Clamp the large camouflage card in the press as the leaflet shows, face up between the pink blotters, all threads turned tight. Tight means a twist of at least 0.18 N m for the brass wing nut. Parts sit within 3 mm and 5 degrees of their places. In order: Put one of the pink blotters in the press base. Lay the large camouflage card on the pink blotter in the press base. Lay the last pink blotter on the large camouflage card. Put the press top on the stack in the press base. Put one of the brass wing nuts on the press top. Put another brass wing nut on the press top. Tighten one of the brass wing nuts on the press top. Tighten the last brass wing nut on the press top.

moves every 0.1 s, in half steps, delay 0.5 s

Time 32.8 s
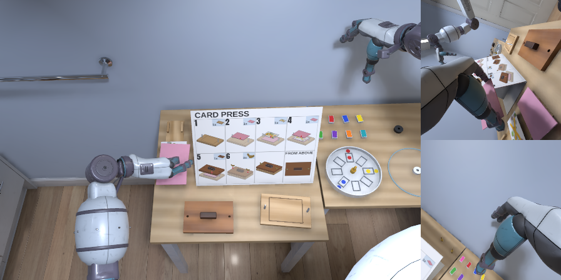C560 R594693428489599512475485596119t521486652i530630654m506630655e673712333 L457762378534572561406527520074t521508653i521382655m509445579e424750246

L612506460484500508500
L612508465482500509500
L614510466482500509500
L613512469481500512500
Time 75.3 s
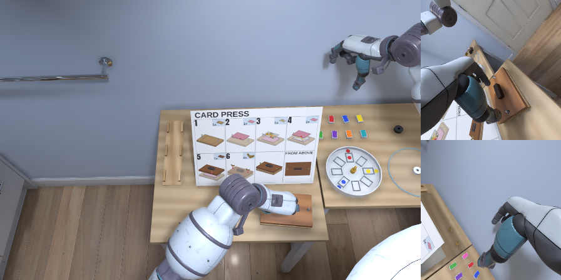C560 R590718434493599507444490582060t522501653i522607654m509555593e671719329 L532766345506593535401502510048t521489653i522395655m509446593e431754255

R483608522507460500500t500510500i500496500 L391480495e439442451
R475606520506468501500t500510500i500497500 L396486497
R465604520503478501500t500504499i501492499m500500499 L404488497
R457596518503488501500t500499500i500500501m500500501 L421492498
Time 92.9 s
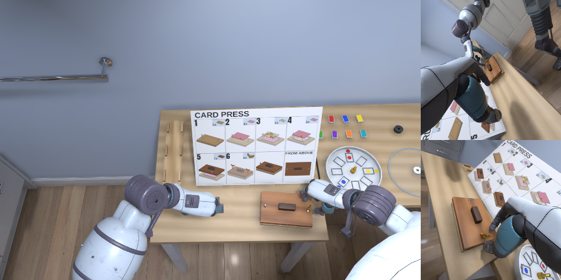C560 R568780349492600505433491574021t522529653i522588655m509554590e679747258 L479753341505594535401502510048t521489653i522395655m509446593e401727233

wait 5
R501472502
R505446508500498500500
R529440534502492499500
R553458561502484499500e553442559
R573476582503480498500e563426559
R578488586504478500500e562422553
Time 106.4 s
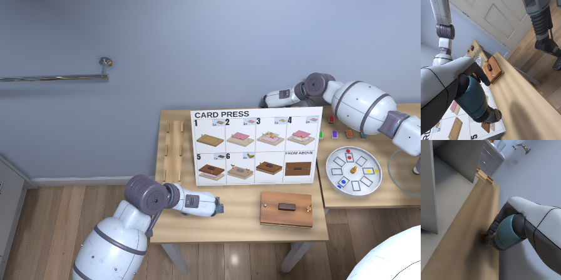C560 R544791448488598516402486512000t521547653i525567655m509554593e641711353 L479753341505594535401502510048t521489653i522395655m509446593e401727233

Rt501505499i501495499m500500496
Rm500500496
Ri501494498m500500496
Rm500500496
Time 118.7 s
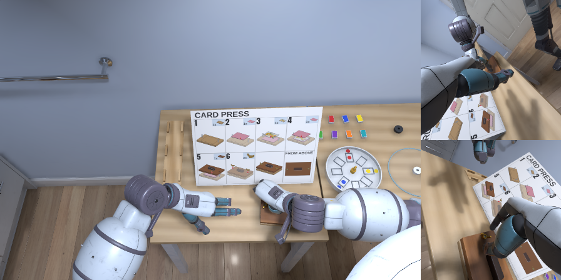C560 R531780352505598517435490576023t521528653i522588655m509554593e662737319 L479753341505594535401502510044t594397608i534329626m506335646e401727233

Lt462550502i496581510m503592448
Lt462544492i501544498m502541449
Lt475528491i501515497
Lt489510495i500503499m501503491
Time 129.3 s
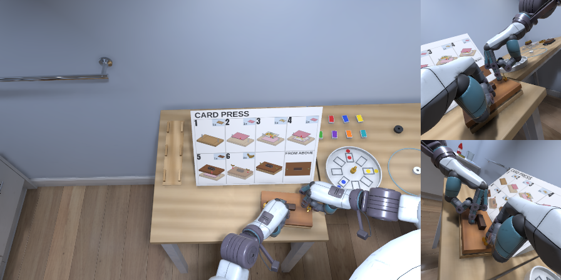C560 R565782351468594510422468554000t530554600i526559653m508554593e704703294 L545785341543587525460543419000t530446600i525438654m508446593e471769203

R501504471i501497499
R487504472 Li499498500
R472504470i501496499
R457504473i502491497
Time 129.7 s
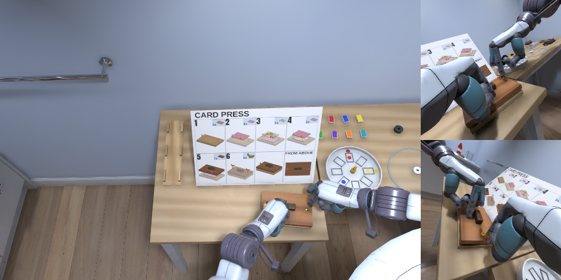C560 R570782349468594510422468554000t530554600i525563655m508554593e707698291 L545785341543587525460543419000t530446600i525438654m508446593e471769203

R447504476495496503500 L501550502i498496501
R443504484i501494498 Li498495501
R448506500 L500548504i498494501
R457506511i499507503 Li498494501
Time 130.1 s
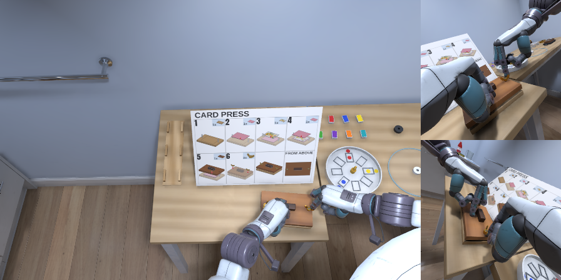C560 R572782347469594512423468555000t530554600i525565655m508554593e708698288 L545785341542587525460543419000t530446600i526440654m508446593e471769203

R468506517i498508504 L503546505i498493501
R482506521i498511505
R511506529i499506502 Li498493501
R529502520i500502501 L503546508
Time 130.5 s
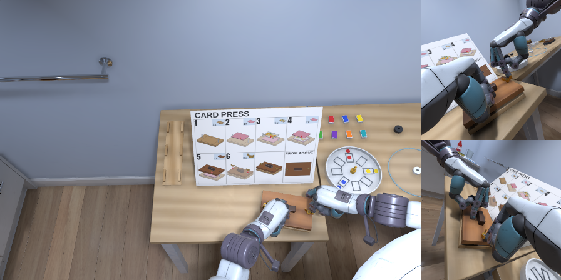C560 R567782348470595511422469554000t530553600i528548649m508554593e706702290 L545785341542587525460543419000t530446600i526440654m508446593e471769203

R536504508
R532504494 L502548506
R523504483 L502550506
R513504475 Li498493501
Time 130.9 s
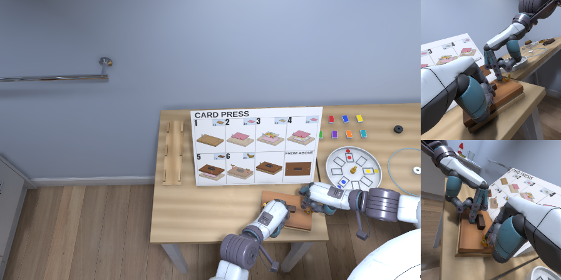C560 R564782350468594509422468554000t530553600i526558653m508554593e704703294 L545785340543587525460543419000t530446600i525438654m508446593e471770203

R504506472 Li498493501
R492506476 Li498493501
R480504479 Li498492501
R469504489i500499500
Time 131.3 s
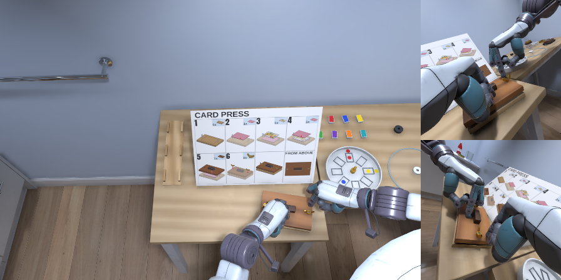C560 R570782349468594509422468554000t530554600i526560654m508554593e707698291 L545785341543587525460543419000t530446600i526438654m508446593e471769203

R460504492
R454504503 Li497491502
R464504525i499506502 Li497491502
R475506539i498511504
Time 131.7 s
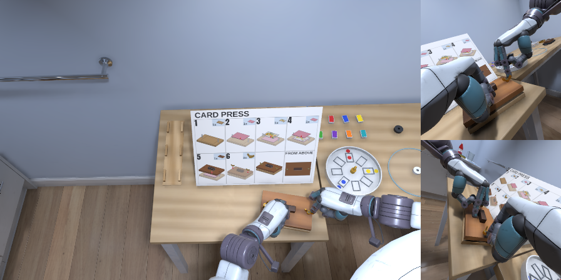C560 R570782345468594510422468554000t530554600i526559653m508554593e708699288 L545785341542587525460543419000t530446600i526439654m508446593e471769203

R490508549i498508503
R508508542i499506502
R520504535i499505502
R530504521i500501500
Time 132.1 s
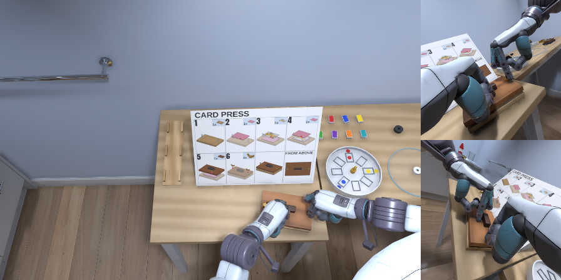C560 R564781343468594509422468554000t530552601i527552651m508554593e705705289 L545786340542587526460543419000t530446600i525437655m508446593e471769203

R532504510i500498499
R532504499
R526504488
R517504478i500499500
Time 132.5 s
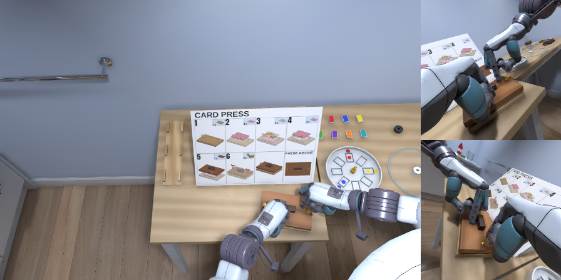C560 R564782351468594509422468554000t530554600i525562654m508554593e704704293 L545785340543587525460543419000t530446600i525438654m508446593e471769203

R506504472
R493504474i500499500 Li498491502
R483506480
R472504489
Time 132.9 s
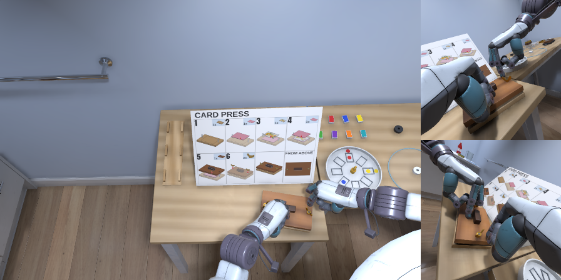C560 R570782350468594509422468554000t530554600i526560654m508554593e707698291 L545785340543587525460543419000t530446600i525438654m508446593e471769203

R461504491
R453506497 Li497490502
R452506507i499506502 Li497489502
R470506531i498510504e480522529
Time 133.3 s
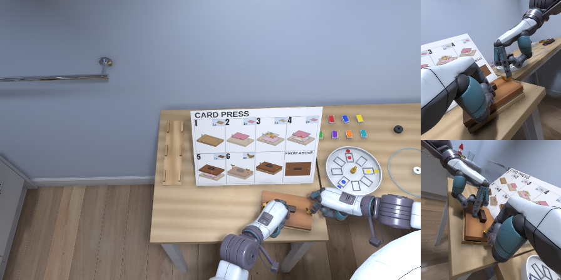C560 R571782345468594510422468554000t530554600i526560654m508554593e708699287 L545785340542587525460543419000t530446600i525438654m508446593e471769203

R484506546i497514506
R504508547i498512504
R517504539
R528504525i500501500
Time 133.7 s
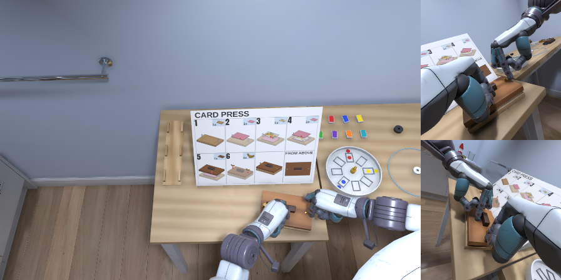C560 R565782343468594509422468554000t530552601i528547648m508554593e705704289 L545786340542587525460543419000t530446600i525436655m508446593e471769203

R532504513i500498500
R532504501
R529506489i500499500
R521506480
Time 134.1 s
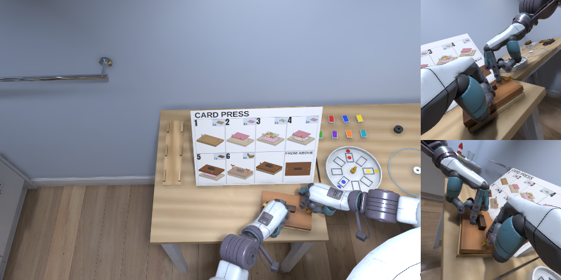C560 R564782350468594509422468554000t530554600i525562654m508554593e704704294 L545785341543587525460543419000t530446600i525438654m508446593e471769203

R510504475i500499500
R496504474
R484504479
R474504485
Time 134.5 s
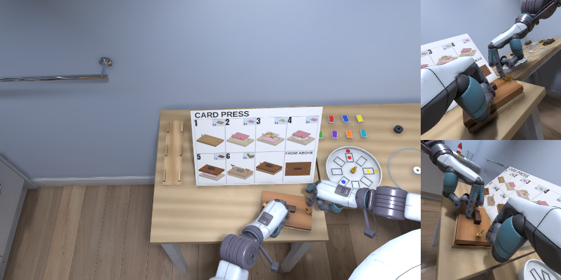C560 R570782350468594509422468554000t530554600i526560654m508554593e707699292 L545785340543587525460543419000t530446600i525437654m508446593e471769203

R465504489
R455504493
R450506499i499504501
R452506507 Li497488502
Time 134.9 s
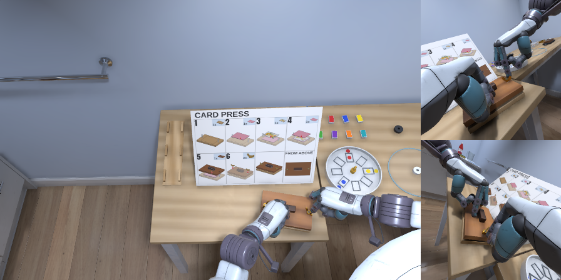C560 R571782345468594510422468554000t530554600i526560654m508554593e708699288 L545785340543587525460543419000t530446600i525438654m508446593e471769203

R457506515i498511504
R468506520t500503499i497515506 L504548507i497488502
R487512527i498512504 Li497488502
R518506529t500502499
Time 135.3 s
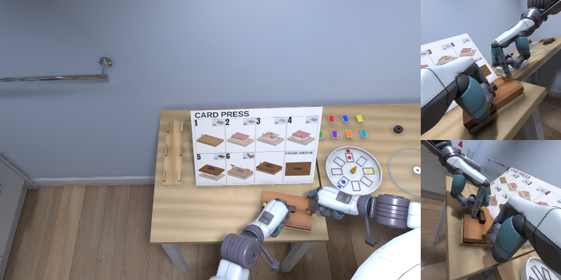C560 R568782347469595511422469554000t530552601i528550650m508554593e706702289 L545785341542587525460543419000t530446600i526439654m508446593e471769203

R533504522i500499500
R524504511i501496499 Li497491502
Ri501496499
R499504506
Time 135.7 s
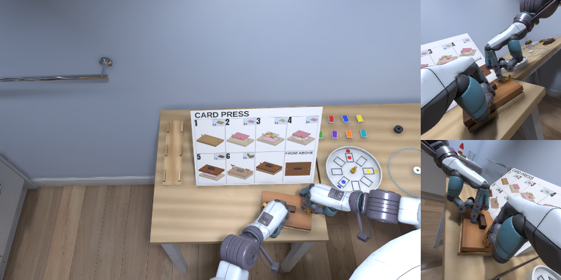C560 R563783349468594509422468553000t530554600i525562654m508554593e703705293 L544786340543587525460543419000t530445600i525436655m508446593e471770202

L504550510i498492501
Li498493501
hold
Li498491502
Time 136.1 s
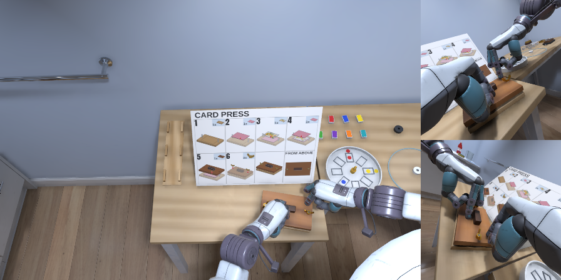C560 R567783351467594509422468554000t530555600i526561654m508554593e705701293 L545785340542587525460543419000t530445600i525437655m508446593e471769203

R502508506
hold
hold
hold
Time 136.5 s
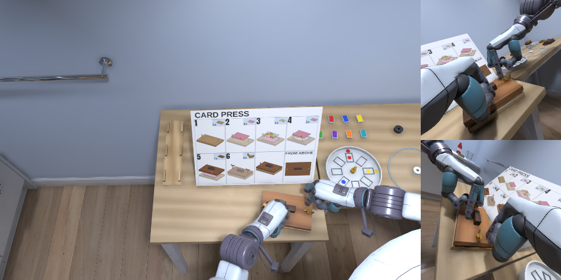C560 R567783352468594509422468554000t530555600i526561654m508554593e705701293 L545785341543587525460543419000t530445600i525438654m508446593e471769203

R508504497
R514504491
R515506486
R512506485
R505504485
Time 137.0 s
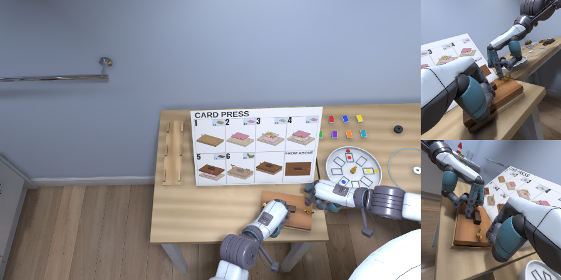C560 R568783352468594509422468554000t530555600i526561654m508554593e705702293 L545785340543587525460543419000t530445600i525437654m508446593e471769203

R500502488
R495504489
R491506489
R485504491i500498499
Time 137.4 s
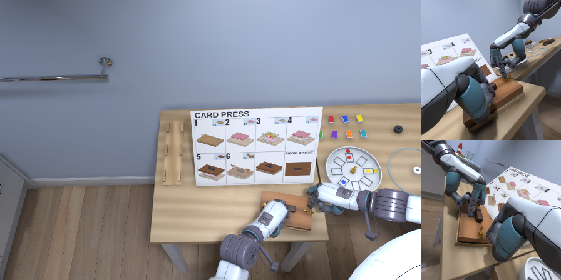C560 R570783348468594509422468554000t530555600i526561654m508554593e707700290 L545785340543587525460543419000t530445600i525437654m508446593e471769203

R479504489
R476504492i500499500
R472504489i500499500
R470504490
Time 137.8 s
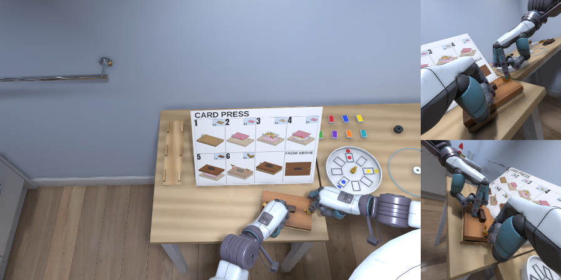C560 R570783346468594510422468554000t530555600i526561654m508554593e707700288 L545785341543587525460543419000t530445600i525438654m508446593e471769203

R470504490i499504502
R469504489i499506502 Li497489502
Ri499508503
hold
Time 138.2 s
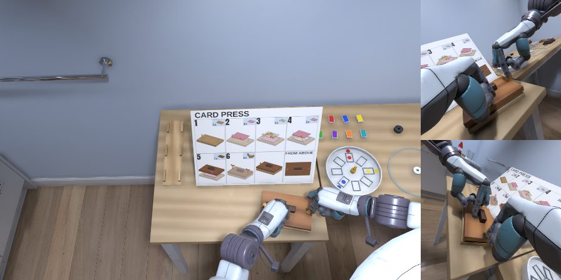C560 R569783346469594511422468554000t530554600i527554651m508554593e707702288 L545785341542587525460543419000t530446600i525438654m508446593e471769203

Rt500502499i498509503
Ri498511504 Li497488502
Ri498512504
Rt500502500i498514504
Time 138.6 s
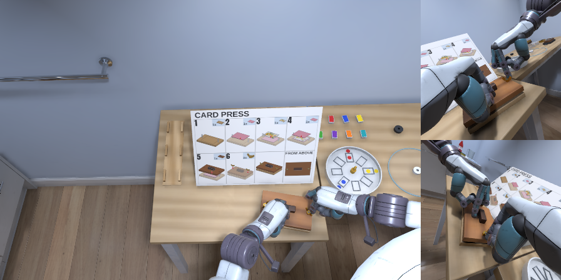C560 R569783346469595510422469554000t529552601i527552651m508554593e706702289 L545785341542587525460543419000t530446600i525438654m508446593e471769203

R484504489i497515505
R506502494i497520506 Li497487502
R517492504i497519505
R519474519t501502499i497516504
R517468534
R519484542i500499500
R516498537i501494498 Li497490502
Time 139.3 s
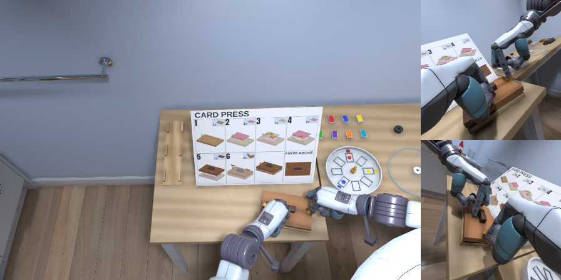C560 R569783346469594510422469554000t529552601i527554652m508554593e707700289 L545785341542587525460543419000t530446600i525438654m508446593e471769203

R509504522i501494498
Ri501497499
Ri500501500 Li498490502
Ri500501500
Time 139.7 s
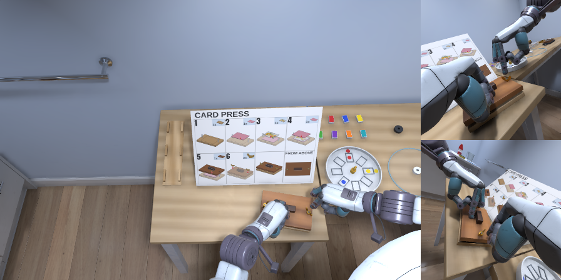C560 R572778349468594510422468554000t530554600i525567656m508554593e709693291 L545786340543587525460543419000t530445600i525436655m508446593e471769203

R498504504
R481504488
R460504471
R446506459
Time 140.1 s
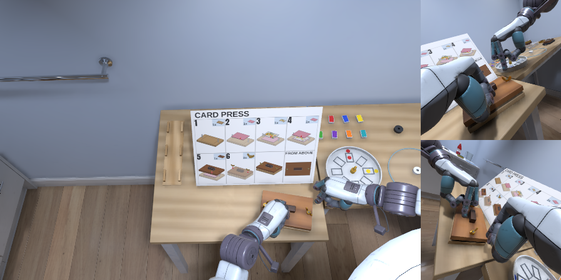C560 R574778352468594509422468554000t530554600i526559654m508554593e709692292 L545786340543587525460543419000t530445600i525436655m508446593e471769203

R443508458
R459522472
R480534491 Li498490502
R496530512
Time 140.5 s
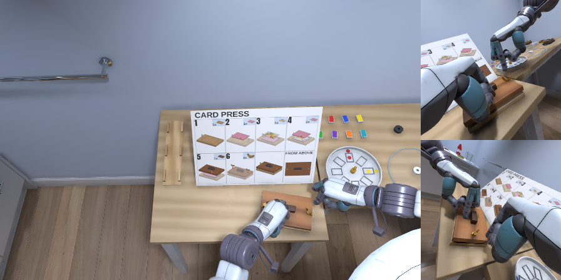C560 R571778349467594509422468554000t530554600i526559653m508554593e708696291 L545785340543587525460543419000t530445600i525437654m508446593e471769203

R502516525e495500515 Li498491502
R505506530
R508504531
R512504526
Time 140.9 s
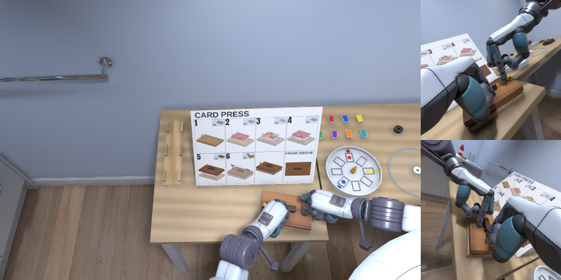C560 R562781342468594509422468554000t530554600i526559653m508554593e704707288 L545786340543587525460543419000t530445600i525437655m508446593e471769203

R517504523
R523504518
R525504513i499502501
R527504505
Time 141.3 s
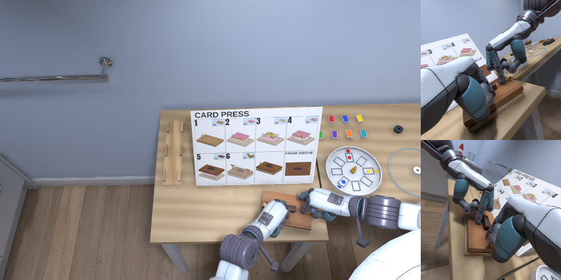C560 R563783346468594509422468554000t530554600i526559653m508554593e704706291 L545785340543587525460543419000t530445600i525437655m508446593e471769203

R525504498
R524504492i500499500 Li498492502
R519504488i500498499
R513506483i500496499 Li498492501
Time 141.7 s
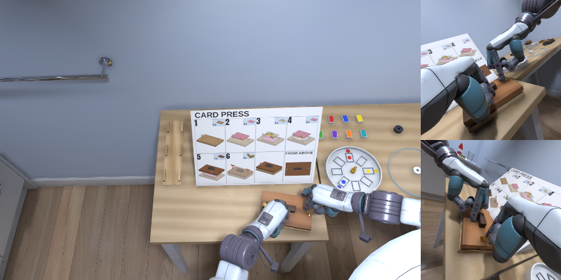C560 R566782348467594509422468554000t530554600i526560654m508554593e705703292 L545786340543587525460543419000t530445600i525437655m508446593e471769203

R504504481i500497499 Li498494501
R498504478i501494498
R489504479 Li498492501
R482504478i500497499
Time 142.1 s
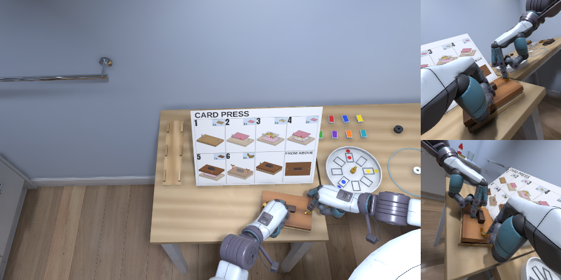C560 R570782346468594510422468554000t530554600i525564655m508554593e708699289 L545785340543587525460543419000t530445600i525437655m508446593e471769203

R478502488i500499500
R476502496i500499500
R475502502
R476504510i500501500
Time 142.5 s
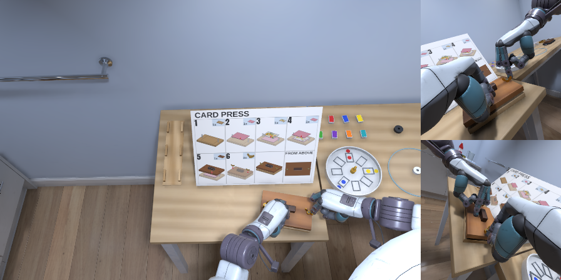C560 R571783342468594509422468554000t530554600i526559653m508554593e708699286 L545785341543587525460543419000t530446600i525438654m508446593e471769203

R477504517
R483504522
R488502526
R494504528i499502501
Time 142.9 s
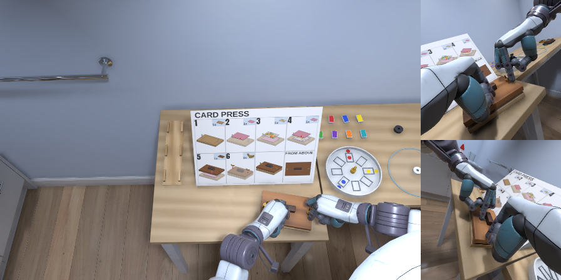C560 R566783340468594509422468554000t530554600i526558653m508554593e707703286 L545785341543587525460543419000t530446600i525437654m508446593e471769203

R500504531
R508504531
R514504529i499502501
R519504523i499502501
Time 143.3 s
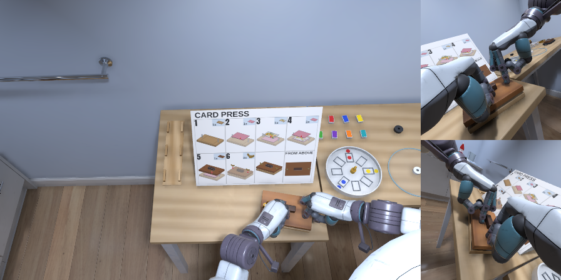C560 R563783342468594509422468554000t530553600i526558653m508554593e704707288 L545785341543587525460543419000t530446600i525437654m508446593e471769203

R522504517
R525504510
R527506505
R527506497
